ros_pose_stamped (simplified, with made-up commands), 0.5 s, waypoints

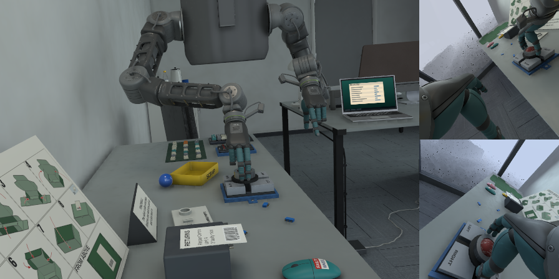R 570 -27 64, 0 1 -100, 99 -10 0, 75, tips 15 2 124, 24 91 126, 7 92 126, -10 40 66. L 402 220 132, 0 0 -100, -100 0 0, 71, tips 15 12 123, 15 -104 124, 6 -43 74, -10 -40 66. Base. Camera 1639 -156 391, -98 4 -21, 5 100 -8
right_pose: {position: {x: 0.5703, y: -0.0266, z: 0.0645}, orientation: {x: -0.743, y: -0.670, z: -0.005, w: 0.002}}
right_gripper: {position: 0.0749}
right_thumb: {thumb_x: 0.0148, thumb_y: 0.0018, thumb_z: 0.1243}
right_index: {index_x: 0.0241, index_y: 0.0915, index_z: 0.1255}
right_middle: {middle_x: 0.0065, middle_y: 0.0919, middle_z: 0.1257}
right_ring: {ring_x: -0.0103, ring_y: 0.0400, ring_z: 0.0658}
left_pose: {position: {x: 0.4023, y: 0.2198, z: 0.1317}, orientation: {x: 0.707, y: -0.707, z: 0.000, w: 0.000}}
left_gripper: {position: 0.0708}
left_thumb: {thumb_x: 0.0151, thumb_y: 0.0123, thumb_z: 0.1230}
left_index: {index_x: 0.0154, index_y: -0.1037, index_z: 0.1244}
left_middle: {middle_x: 0.0060, middle_y: -0.0434, middle_z: 0.0744}
left_ring: {ring_x: -0.0097, ring_y: -0.0402, ring_z: 0.0661}
base: {forward: 0.0000, left: 0.0000, turn_left: 0.000}

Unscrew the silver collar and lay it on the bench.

right_pose: {position: {x: 0.5706, y: -0.0270, z: 0.0633}, orientation: {x: -0.979, y: -0.204, z: -0.001, w: 0.002}}
right_gripper: {position: 0.0748}
right_thumb: {thumb_x: 0.0151, thumb_y: 0.0015, thumb_z: 0.1243}
right_index: {index_x: 0.0241, index_y: 0.0921, index_z: 0.1255}
right_middle: {middle_x: 0.0064, middle_y: 0.0925, middle_z: 0.1256}
right_ring: {ring_x: -0.0103, ring_y: 0.0399, ring_z: 0.0658}
left_pose: {position: {x: 0.4026, y: 0.2198, z: 0.1318}, orientation: {x: 0.707, y: -0.707, z: 0.000, w: 0.000}}
left_gripper: {position: 0.0713}
left_thumb: {thumb_x: 0.0150, thumb_y: 0.0120, thumb_z: 0.1231}
left_index: {index_x: 0.0161, index_y: -0.1057, index_z: 0.1242}
left_middle: {middle_x: 0.0060, middle_y: -0.0432, middle_z: 0.0745}
left_ring: {ring_x: -0.0096, ring_y: -0.0403, ring_z: 0.0658}
base: {forward: 0.0000, left: 0.0001, turn_left: 0.000}
